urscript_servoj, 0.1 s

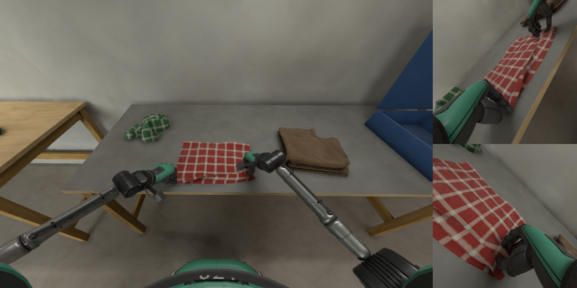R joints 16 28 -30 102 16 -64 25, 494 -147 16, 0 1 -100, 98 17 0, 26, tips 16 31 124, 20 72 126, 4 72 125, -13 67 122, -27 69 109. L joints 7 56 -36 113 34 -35 18, 436 187 17, 15 -9 -98, -86 48 -17, 0, tips 13 -49 121, 21 -45 124, 6 -51 126, -13 -47 122, -28 -49 109. Torso joints 319. Base. Head 0 42. Camera 106 0 577, 71 0 -71, 0 -100 0
servoj([0.2787, 0.4899, -0.5267, 1.7829, 0.2825, -1.1151, 0.4371]) # right
rq_move(185) # right
set_thumb([0.016, 0.031, 0.124]) # right
set_index([0.020, 0.072, 0.126]) # right
set_middle([0.004, 0.072, 0.125]) # right
set_ring([-0.013, 0.067, 0.122]) # right
set_little([-0.027, 0.069, 0.109]) # right
servoj([0.1307, 0.9742, -0.6214, 1.9734, 0.5852, -0.6043, 0.3074]) # left
rq_move(255) # left
set_thumb([0.013, -0.049, 0.121]) # left
set_index([0.021, -0.045, 0.124]) # left
set_middle([0.006, -0.051, 0.126]) # left
set_ring([-0.013, -0.047, 0.122]) # left
set_little([-0.028, -0.049, 0.109]) # left
set_torso([0.319])
set_base([0.000, 0.000, 0.0000])
set_head([0.0013, 0.7332])

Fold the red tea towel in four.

servoj([0.2779, 0.4886, -0.5295, 1.7721, 0.2851, -1.1144, 0.4351]) # right
rq_move(181) # right
set_thumb([0.015, 0.028, 0.124]) # right
set_index([0.020, 0.071, 0.126]) # right
set_middle([0.004, 0.070, 0.126]) # right
set_ring([-0.013, 0.065, 0.122]) # right
set_little([-0.027, 0.067, 0.109]) # right
servoj([0.1339, 0.9713, -0.6249, 1.9666, 0.5881, -0.6046, 0.3038]) # left
set_thumb([0.020, -0.078, 0.104]) # left
set_index([0.019, -0.028, 0.115]) # left
set_middle([0.005, -0.038, 0.120]) # left
set_base([0.000, 0.000, 0.0001])
set_head([-0.0014, 0.7332])
